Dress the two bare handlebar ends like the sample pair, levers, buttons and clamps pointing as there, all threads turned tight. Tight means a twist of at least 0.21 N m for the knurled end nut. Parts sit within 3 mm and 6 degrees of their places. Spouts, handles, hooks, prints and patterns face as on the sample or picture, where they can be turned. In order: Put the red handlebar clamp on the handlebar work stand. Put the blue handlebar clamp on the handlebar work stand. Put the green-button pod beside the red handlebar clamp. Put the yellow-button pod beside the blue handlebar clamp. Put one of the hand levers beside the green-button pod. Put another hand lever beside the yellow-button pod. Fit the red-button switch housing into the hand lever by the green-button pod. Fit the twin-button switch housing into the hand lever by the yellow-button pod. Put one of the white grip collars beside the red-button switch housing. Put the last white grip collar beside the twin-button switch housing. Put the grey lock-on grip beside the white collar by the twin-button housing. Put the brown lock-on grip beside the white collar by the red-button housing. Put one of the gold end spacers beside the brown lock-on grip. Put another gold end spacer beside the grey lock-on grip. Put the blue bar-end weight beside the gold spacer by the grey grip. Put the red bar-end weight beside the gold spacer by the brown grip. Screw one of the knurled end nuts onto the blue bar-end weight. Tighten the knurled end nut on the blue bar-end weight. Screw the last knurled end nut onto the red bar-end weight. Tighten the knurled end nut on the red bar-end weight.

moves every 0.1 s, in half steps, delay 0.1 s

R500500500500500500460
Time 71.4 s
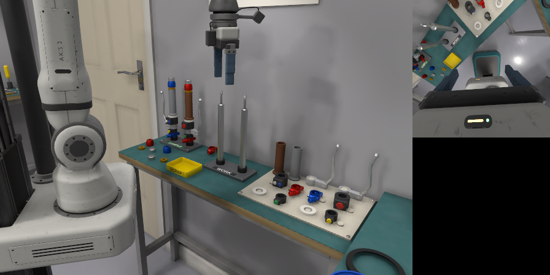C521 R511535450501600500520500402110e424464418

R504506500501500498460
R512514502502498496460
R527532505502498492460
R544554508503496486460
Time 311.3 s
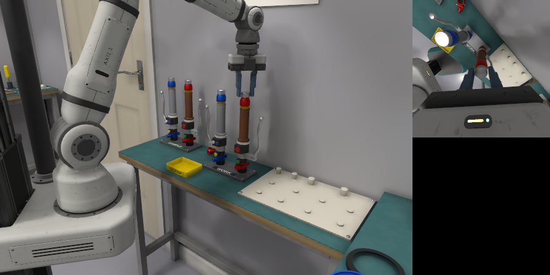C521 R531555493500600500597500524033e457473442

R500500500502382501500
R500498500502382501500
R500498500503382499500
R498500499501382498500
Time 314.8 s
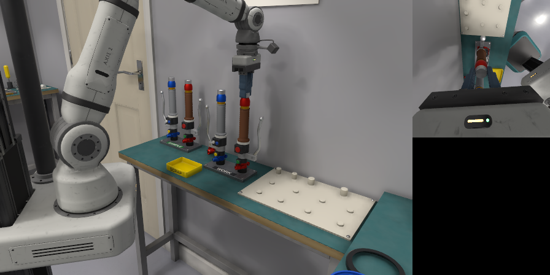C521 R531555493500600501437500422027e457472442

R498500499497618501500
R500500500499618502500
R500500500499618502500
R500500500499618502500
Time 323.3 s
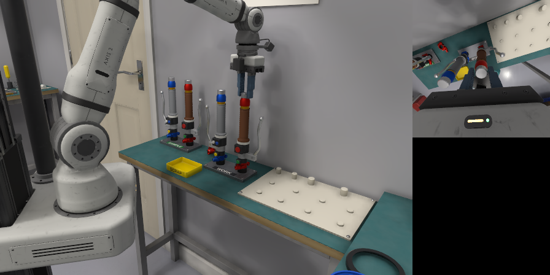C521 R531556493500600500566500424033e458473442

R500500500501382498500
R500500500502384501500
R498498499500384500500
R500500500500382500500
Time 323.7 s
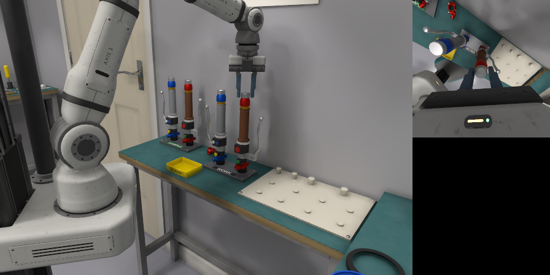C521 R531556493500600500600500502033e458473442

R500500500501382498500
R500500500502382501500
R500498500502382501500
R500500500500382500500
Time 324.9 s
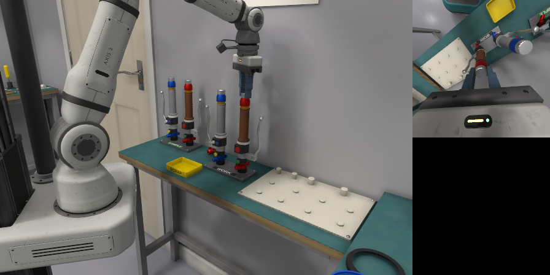C521 R531556493500600500464500593027e458473442

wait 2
R500500500500550500500
R500500500498598499500
R500500500498616499500
R500500500497618501500
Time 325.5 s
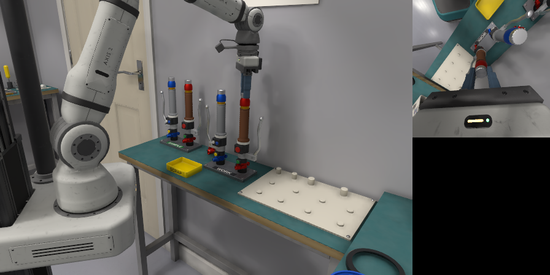C521 R531556493500600500499500600027e458473442

R500500500499618502500
R500500500499618502500
R500500500497618501500
R500500500497618501500
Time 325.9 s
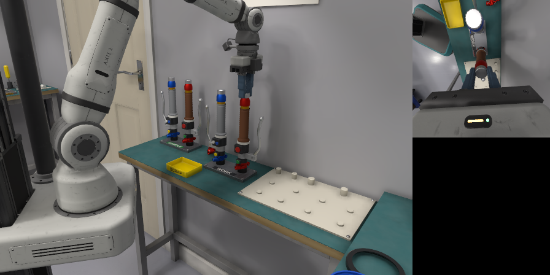C521 R531556493500600501576499565027e457473442

R500500500499618502500
R498500499499618502500
R498500499499618502500
R498500499499618502500
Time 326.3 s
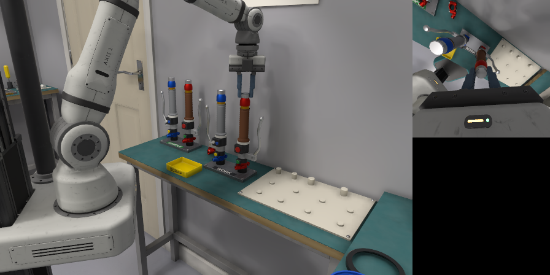C521 R531556493500600500598500483027e457473442

R498500499499618502500
R498500499499618502500
R498500499499618502500
R498500499499618502500
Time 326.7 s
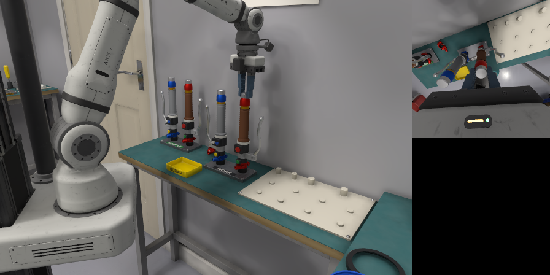C521 R531556493500600500549500413027e458473442

R498500499499618502500
R498500499500618500500
R498500499500618500500
R498500499499618502500
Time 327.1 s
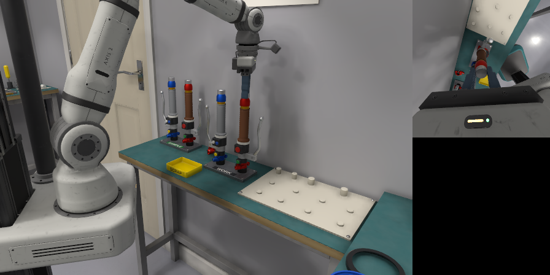C521 R531556493500600500464500407027e457473442

R498500499499618502500
R498500499499618502500
R500500500499618502500
R500500500499618502500
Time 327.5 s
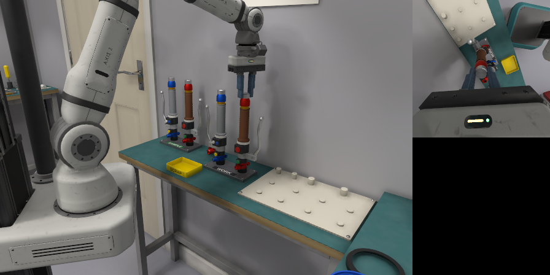C521 R531556493501600501405501468027e457472442

R500500500499618502500
R500500500499610502510
R500500500499576502507
hold
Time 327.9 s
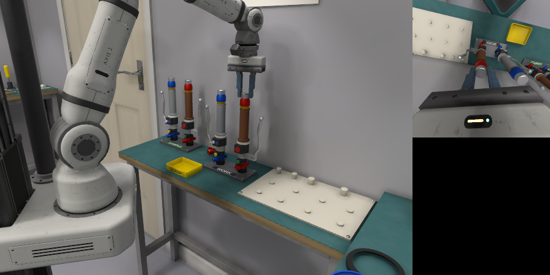C521 R531556493501600500414500550027e457473442

R500500500500466500500
R500500500500412500500
R498498499500386500500
R500500500502382501500
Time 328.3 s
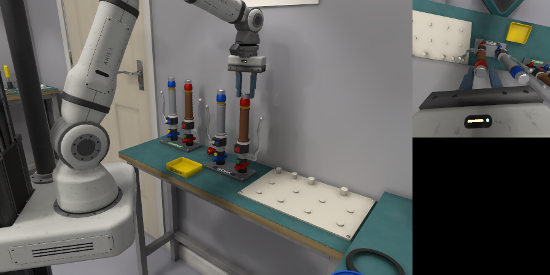C521 R531556493500600500406500535034e458473442

R500500500502382501500
R500500500500382500500
R500498500500382500500
R500498500502382501500
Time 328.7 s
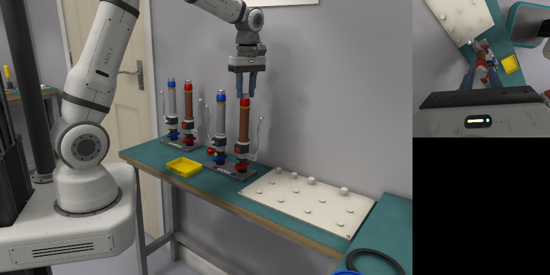C521 R531556493500600500413500450034e458473442

R500500500502384501500
R500500500501384498500
R498500499501382498500
R498500499500382500500
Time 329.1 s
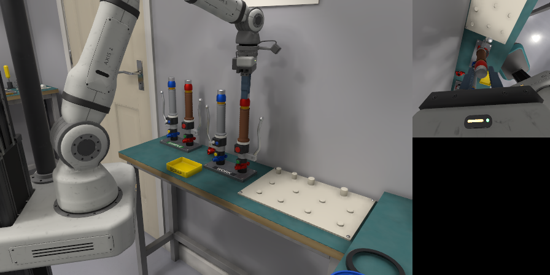C521 R531556493500600500482500402034e458473442

R500500500500382500500
R500500500500382500500
R500500500502382501500
R500500500502382501500
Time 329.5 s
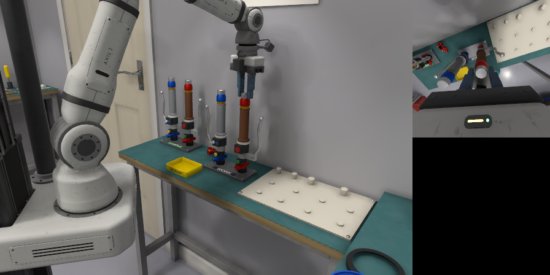C521 R531556493500600500565500424034e458473442

R500500500500382500500
R500498500501382498500
R500498500501382498500
R500500500500384500500
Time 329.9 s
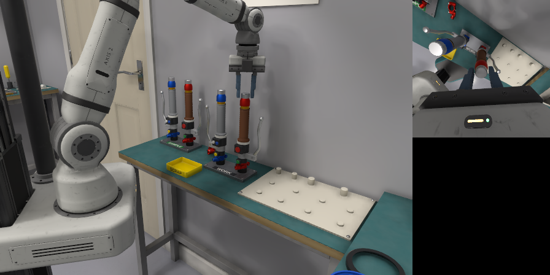C521 R531556493500600500600500502034e458473442

R500500500500384500500
R500500500500382500500
R498500499502382501500
R500500500502382501500
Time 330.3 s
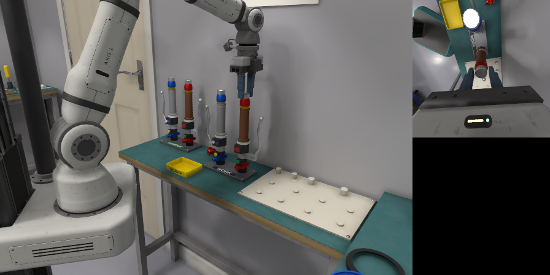C521 R531556493500600500563500578034e458473442

R500500500501382498500
R500498500501390498467
R498498499500424500500
R500500500500462500500
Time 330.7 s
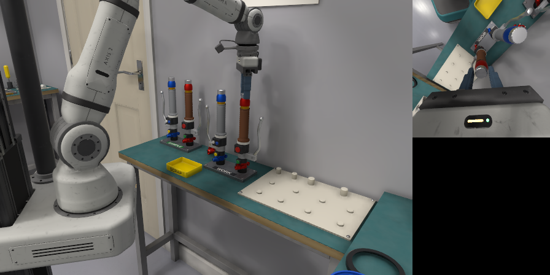C521 R531556493500600500482500598034e457473442

R500500500500486500500
hold
hold
hold
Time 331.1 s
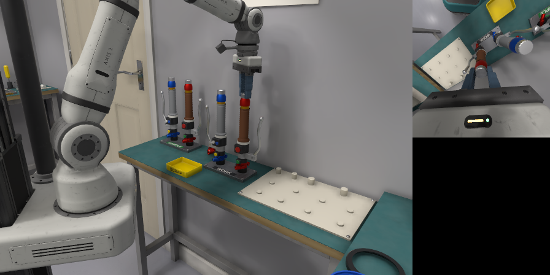C521 R531556493500600500465500594027e458473442

hold
R500500500500548500500
R500500500500598500500
R500500500500618500500
R500500500500620500500
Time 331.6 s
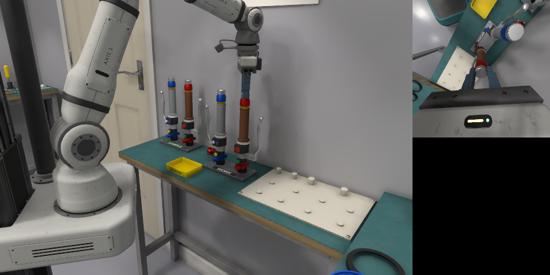C521 R531556493500600500511500599027e458473442

R500500500500620500500
R501500498499618502500
R501500498499618502500
R501500498497620501500
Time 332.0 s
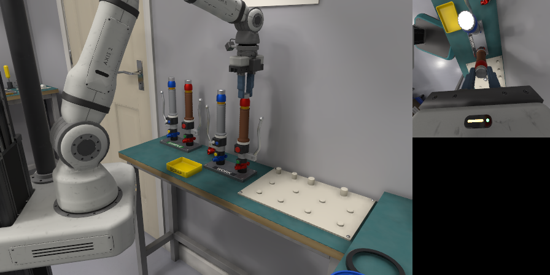C521 R531556493500600500584500555027e458473442

R501500498497620501500
R499500497499620502500
R499500497499620502500
R498500499499614502500
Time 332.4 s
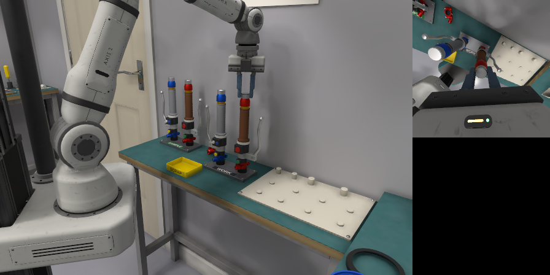C521 R531556493500600500595500470027e457473442

R498500499499588502500
R498500499499558502500
R498500499499544502500
R498500499500542500500
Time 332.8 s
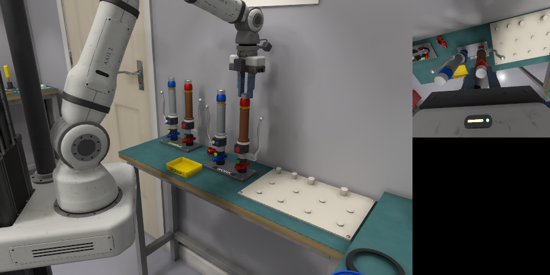C521 R531556493500600500564500423027e458473442

R500500500500500500500
hold
hold
hold
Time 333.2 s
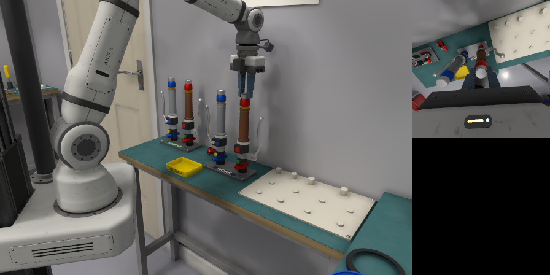C521 R531556493500600500560500420027e458473442

hold
R500500500500506500500
R500500500500542500500
R500500500500582500500
R500500500500600500500
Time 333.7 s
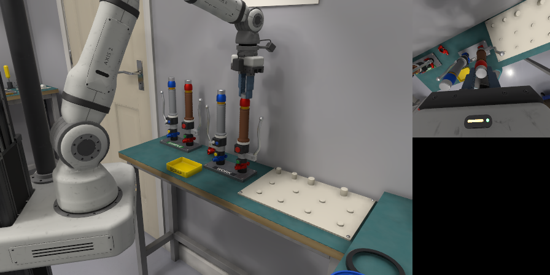C521 R531556493500600500543500410027e458473442

R500500500500602500500
R500500500500604500500
R500498500497606501500
R500498500497606501500
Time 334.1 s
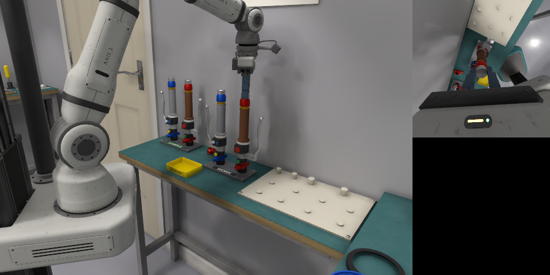C521 R531556493500600500469500405027e458473442

R500498500500604500500
R499500502500604500500
R499500502500604500500
R500500500498606499500
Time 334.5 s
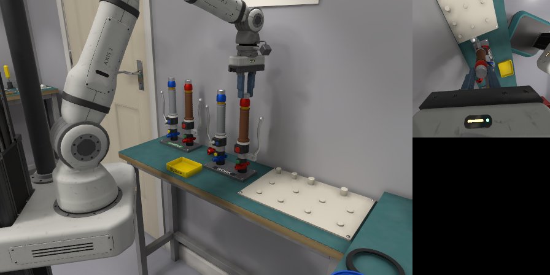C521 R531556493500600500412500452028e458473442

R500500500500598500500
R500500500500562500500
hold
hold
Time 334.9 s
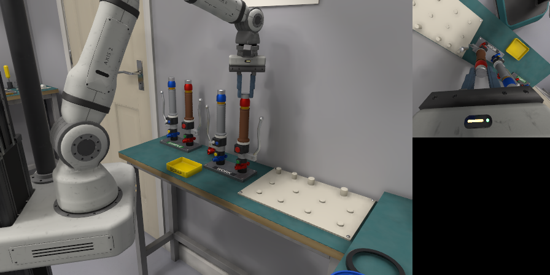C521 R531556493500600500400500506027e458473442

hold
R500500500500502500511
hold
hold
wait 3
